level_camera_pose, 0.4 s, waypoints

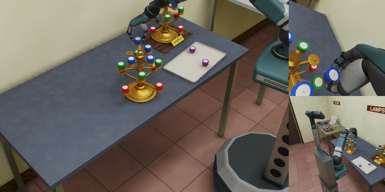R -32 970 1533, 1 100 0, -99 1 15, 30, tips 15 24 124, 24 70 125, 7 68 125. Base. Camera 1240, 0 66 75, 100 0 0
R492742633501600500401501515030t500500500i500500500m500500500 B500500500

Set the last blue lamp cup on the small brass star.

R483742621500600500400500507015t501519495i499491498m500492497
